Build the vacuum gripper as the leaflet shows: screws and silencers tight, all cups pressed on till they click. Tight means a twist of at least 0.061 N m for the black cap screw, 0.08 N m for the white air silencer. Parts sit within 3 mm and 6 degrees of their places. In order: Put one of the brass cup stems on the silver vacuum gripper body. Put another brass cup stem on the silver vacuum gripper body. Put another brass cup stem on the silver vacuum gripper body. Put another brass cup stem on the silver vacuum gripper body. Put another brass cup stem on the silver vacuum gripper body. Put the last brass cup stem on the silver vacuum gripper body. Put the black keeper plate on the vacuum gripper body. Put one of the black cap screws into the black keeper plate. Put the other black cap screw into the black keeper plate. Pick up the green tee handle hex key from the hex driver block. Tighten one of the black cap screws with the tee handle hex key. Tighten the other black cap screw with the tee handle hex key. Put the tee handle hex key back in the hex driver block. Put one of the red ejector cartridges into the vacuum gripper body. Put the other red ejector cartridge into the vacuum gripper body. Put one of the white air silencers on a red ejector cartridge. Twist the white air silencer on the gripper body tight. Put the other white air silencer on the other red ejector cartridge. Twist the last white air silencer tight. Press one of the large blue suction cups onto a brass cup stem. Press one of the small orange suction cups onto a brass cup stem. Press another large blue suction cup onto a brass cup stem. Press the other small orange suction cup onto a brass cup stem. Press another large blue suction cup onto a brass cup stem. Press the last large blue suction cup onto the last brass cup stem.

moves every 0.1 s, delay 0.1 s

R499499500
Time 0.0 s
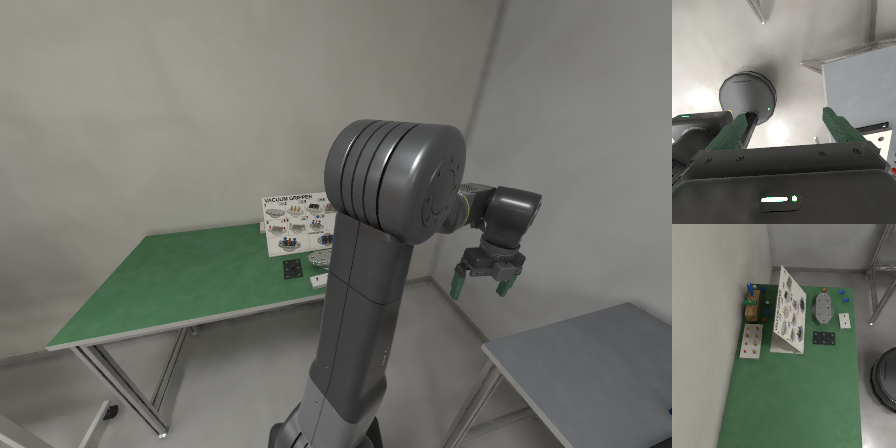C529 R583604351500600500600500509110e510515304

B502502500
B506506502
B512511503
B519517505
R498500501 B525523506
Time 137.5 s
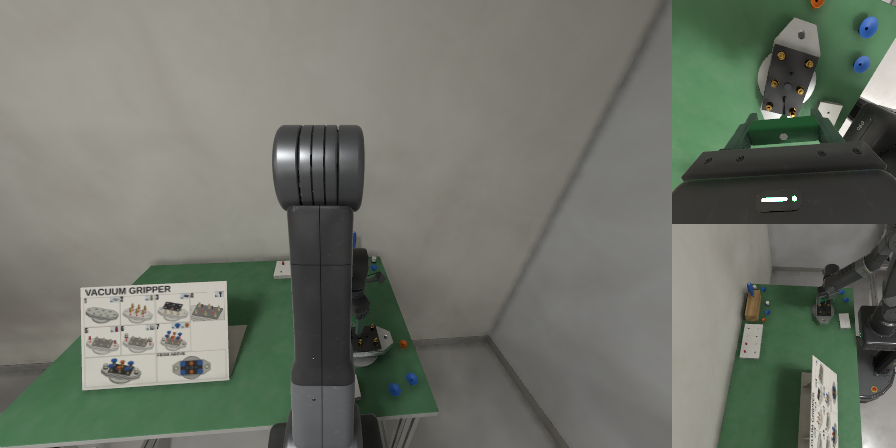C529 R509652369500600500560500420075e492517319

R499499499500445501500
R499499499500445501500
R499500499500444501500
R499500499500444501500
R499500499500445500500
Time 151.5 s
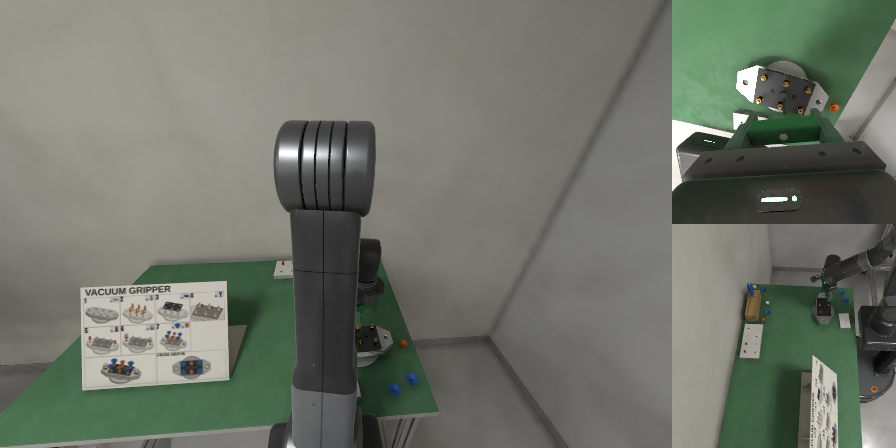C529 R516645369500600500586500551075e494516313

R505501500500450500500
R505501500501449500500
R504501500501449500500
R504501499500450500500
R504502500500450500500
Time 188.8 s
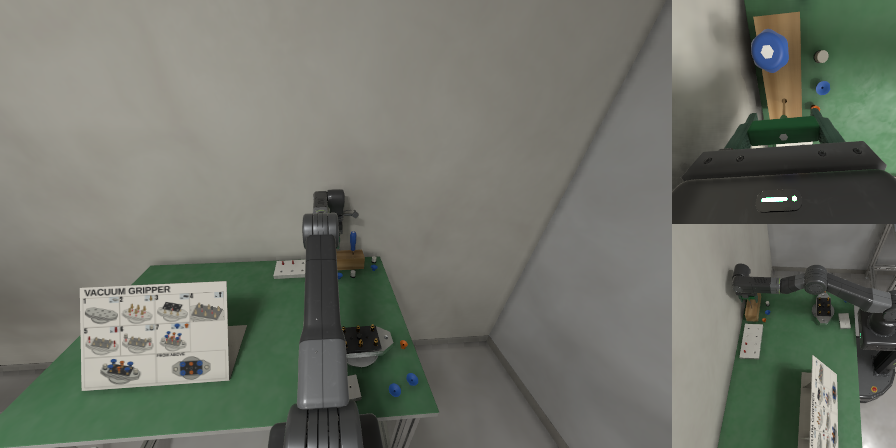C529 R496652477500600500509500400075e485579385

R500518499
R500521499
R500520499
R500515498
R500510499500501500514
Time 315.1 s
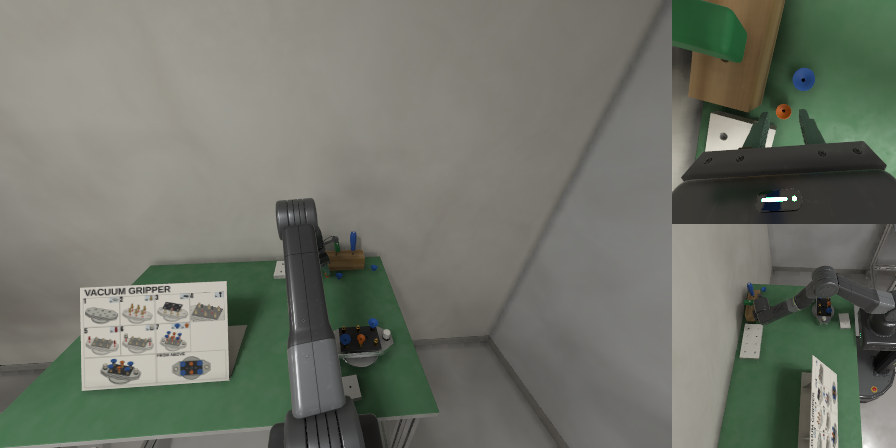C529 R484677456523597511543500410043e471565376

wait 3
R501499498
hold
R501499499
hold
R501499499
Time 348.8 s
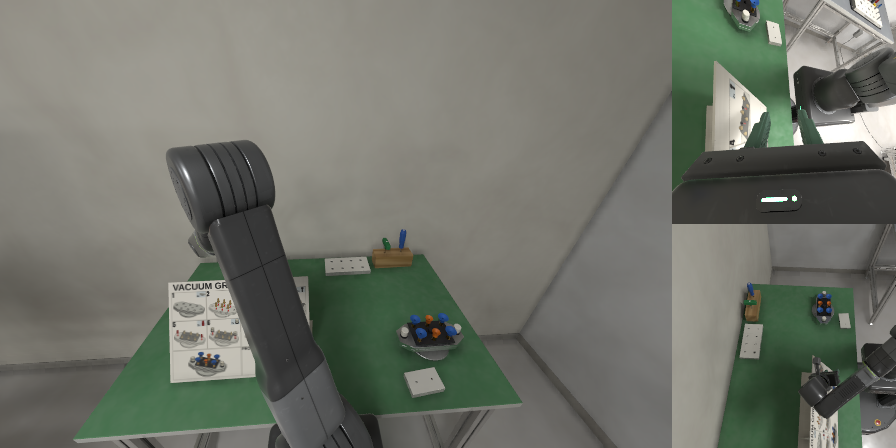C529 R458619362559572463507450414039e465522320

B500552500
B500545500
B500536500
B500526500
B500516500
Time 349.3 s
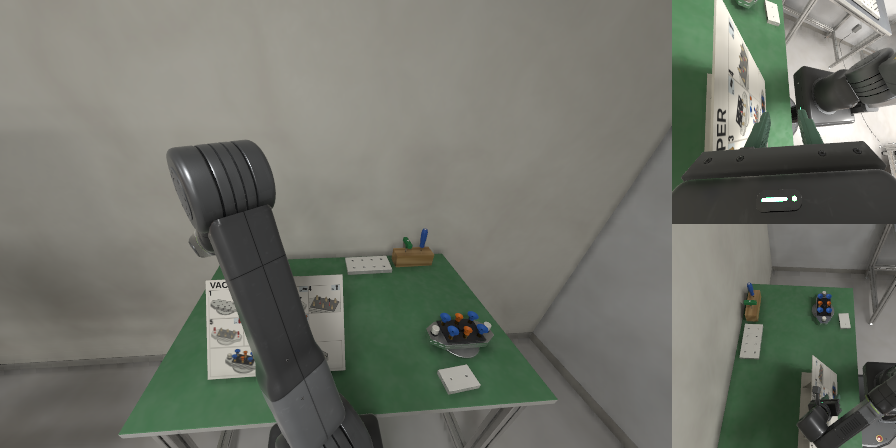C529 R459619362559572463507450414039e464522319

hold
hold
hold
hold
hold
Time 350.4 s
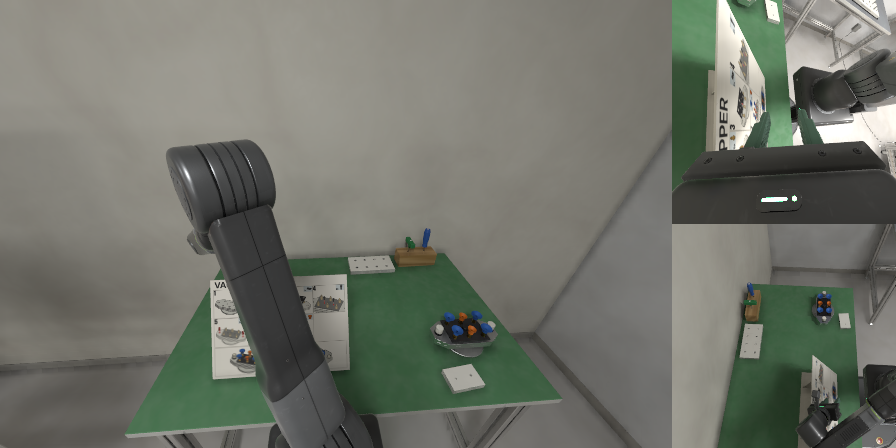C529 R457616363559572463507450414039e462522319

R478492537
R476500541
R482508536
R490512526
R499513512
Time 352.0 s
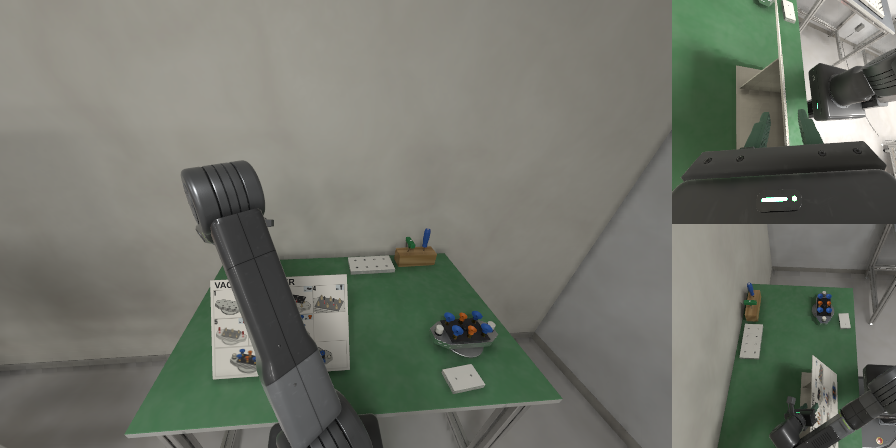C529 R451622382559572463507450414039e453532334

R510511493
R507507495500500500461
hold
R502500498
hold
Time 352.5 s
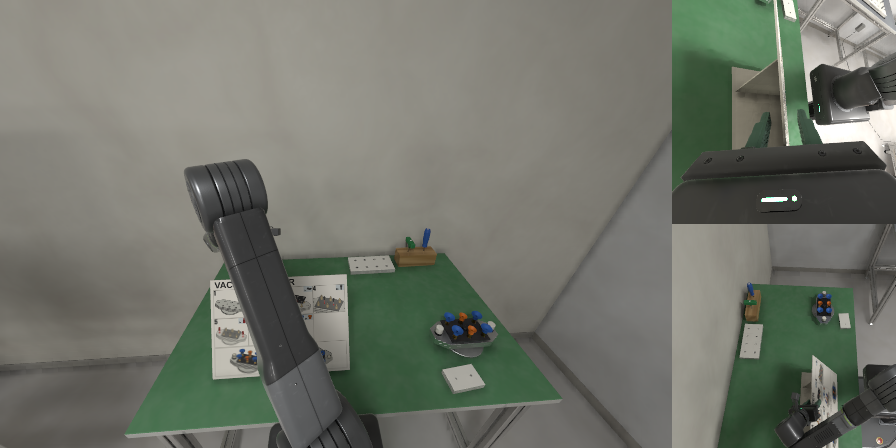C529 R455628380560571463506450414027e454532334

hold
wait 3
R501498499
R502492499
R505484500
R517474506
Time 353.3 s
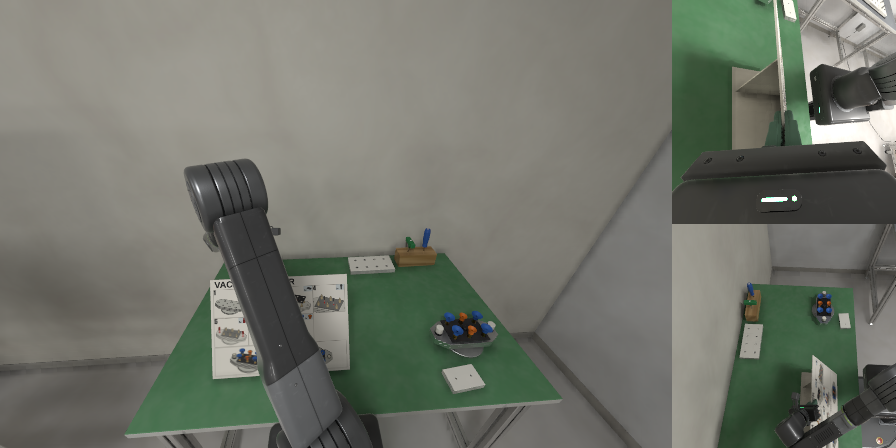C529 R456627379560571463507450414003e454531333

R530468512
R544468519
R553472522
R558477524
R559481525
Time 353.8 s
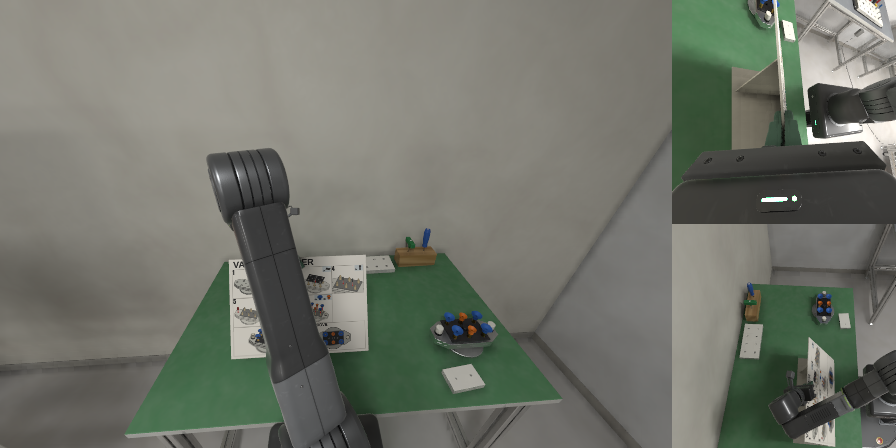C529 R473612388559572463507450414003e465527332

R560483525
R560483525
R560483525
R560485525
R560488526
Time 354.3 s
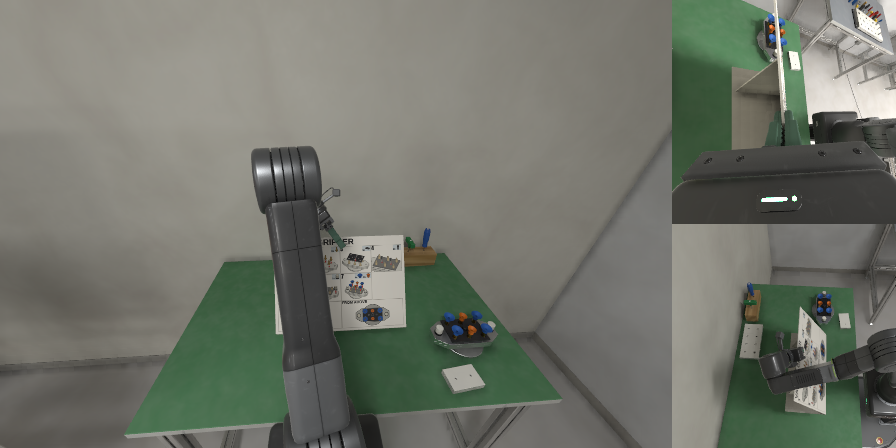C529 R505603402559572463507450414003e478527338

R560490526
R561494526
R561497526
R561503526
R560509526
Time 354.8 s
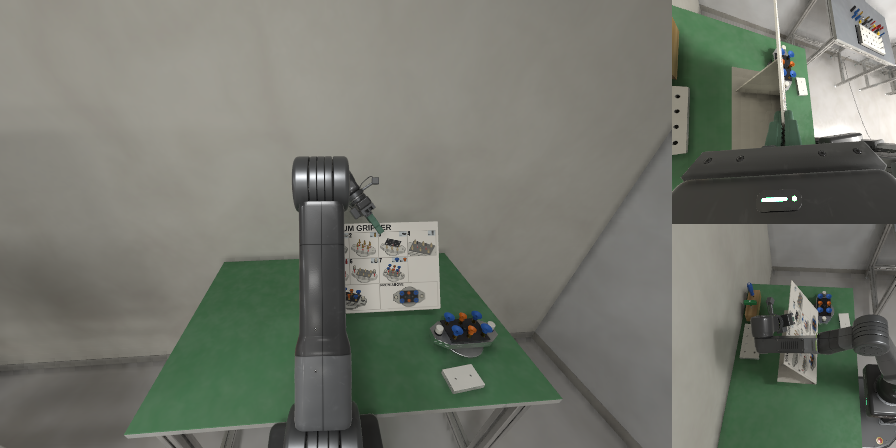C529 R538598416559572463507450414003e491534350

R557518525
R554526524
R551534523
R547539521
R539540517500499500500
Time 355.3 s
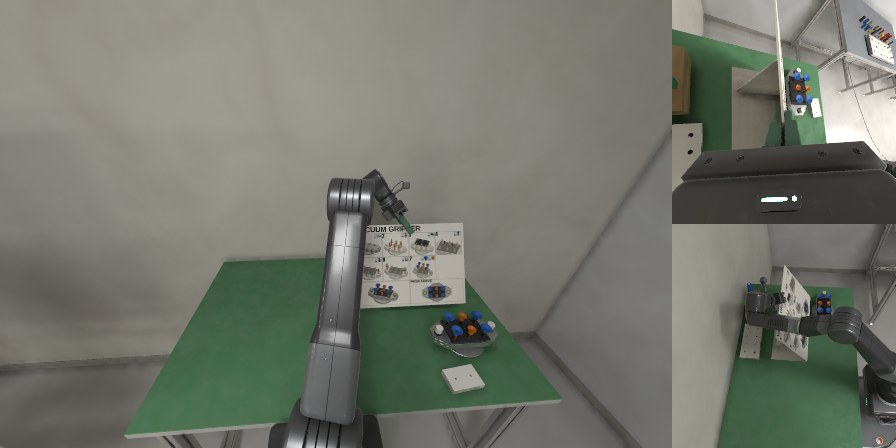C529 R568610430559572463506450414003e506550366

R530537513
R517528508
R506519503
R500509500
hold
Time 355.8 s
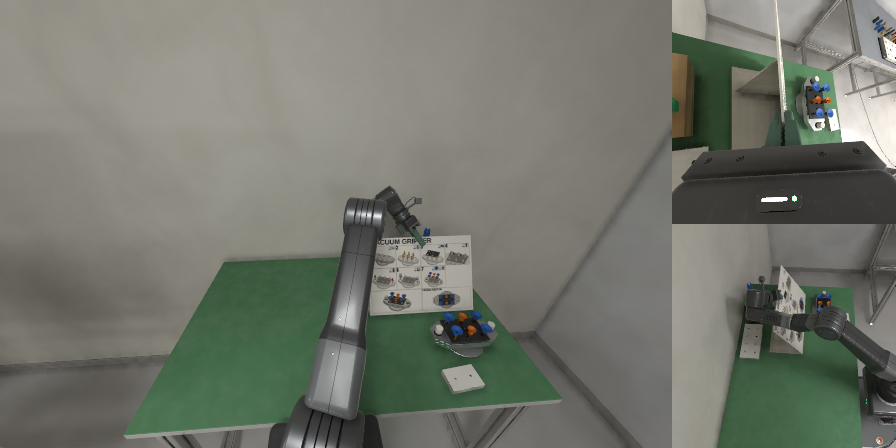C529 R582627436559572464507451413003e514564375

hold
hold
R499498499500500500500
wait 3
R499499498500500500532
hold
hold
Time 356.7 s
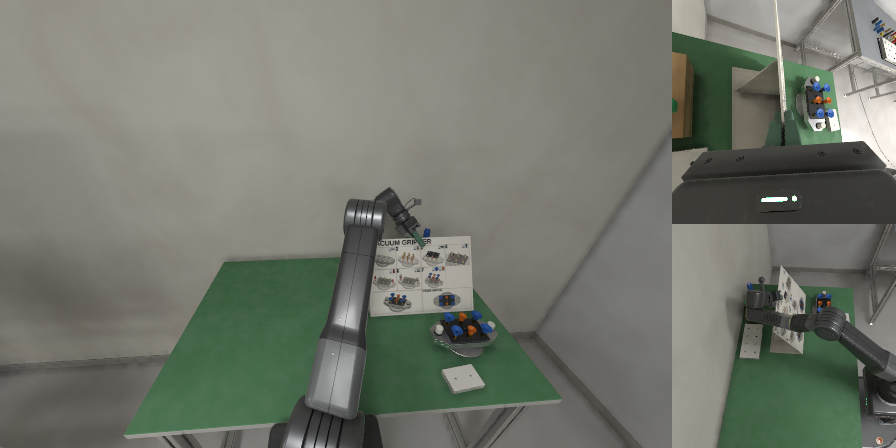C529 R583628437560571463507450414003e514565375

hold
hold
hold
R498498500
R495495502
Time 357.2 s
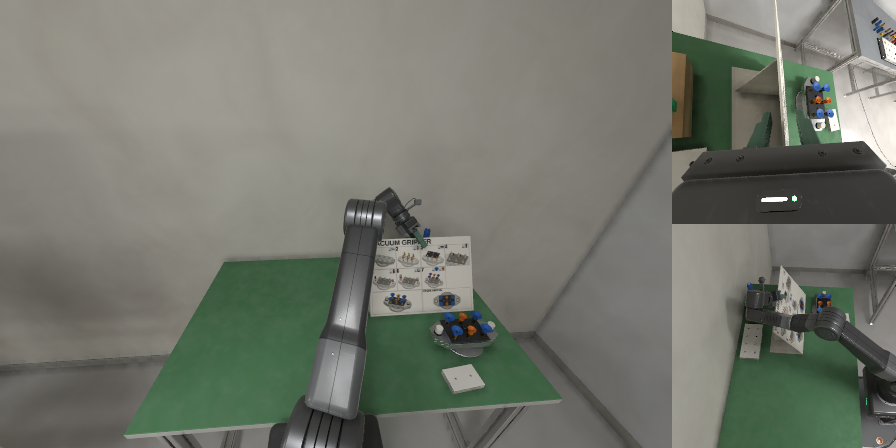C529 R582627437560571463507450414035e514565376

R490490504
R484482508
R482479509
R486483507
R492489503501500501535
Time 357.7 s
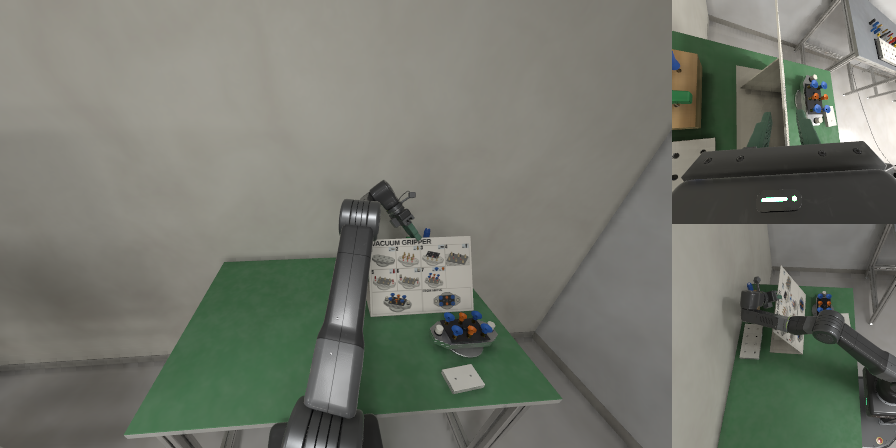C529 R576620441560571463507450414035e511565377

R496492498503500504500
R498491494506500509500
R500488489510500516500
R500483485513500522500
R499479483516500526500
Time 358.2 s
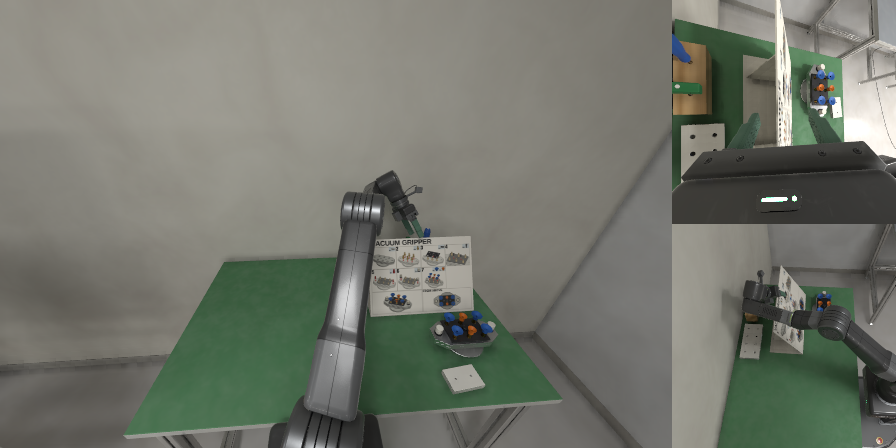C529 R575615438545585472515462409070e512559372

R497477484517500528500
R496477485516500526500
R496480488513500521500
R496484492509500513500
R497489495504500507500
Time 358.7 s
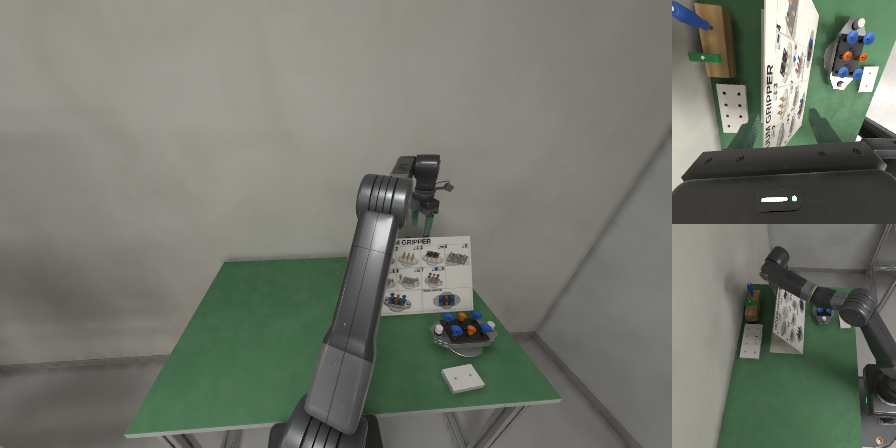C529 R574604431504600498525497403070e520543356

R498494497501500503500
hold
hold
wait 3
R497499498
hold
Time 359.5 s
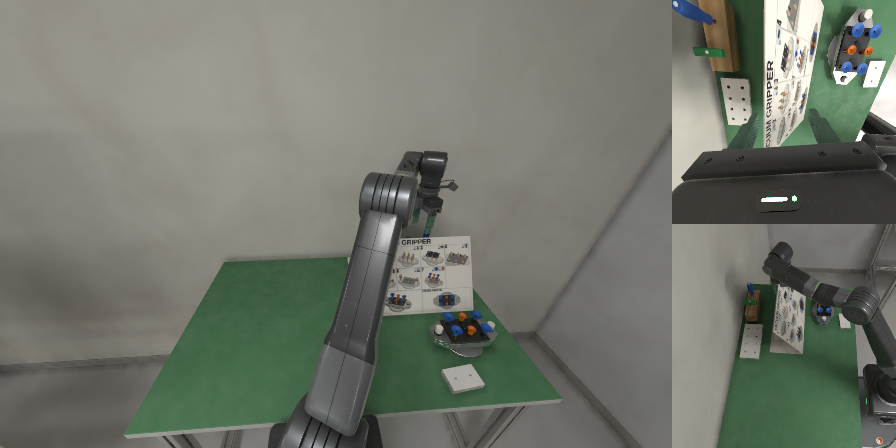C529 R574603431500600500525500403070e522542354

R498498498
hold
hold
hold
hold
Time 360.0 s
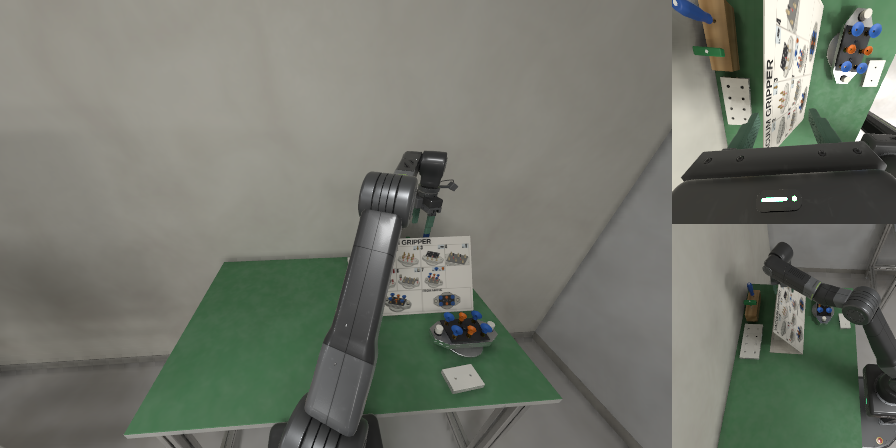C529 R573602430500600500525500403070e521542354

hold
hold
hold
hold
hold
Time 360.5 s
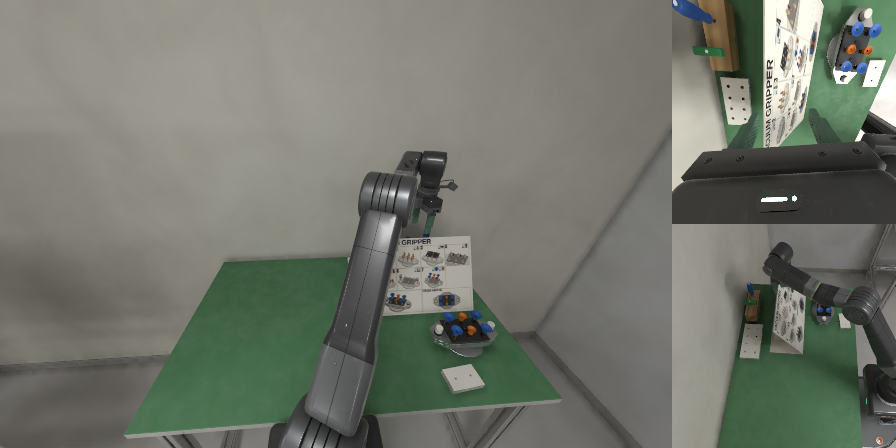C529 R573602430500600500525500403070e521542354

done
